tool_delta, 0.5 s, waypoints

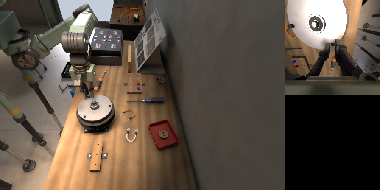R -206 518 479, 0 100 0, -100 0 0, 14. Camera 636, 5 73 68, 100 -7 0

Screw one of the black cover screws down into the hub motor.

R504506500500500363500
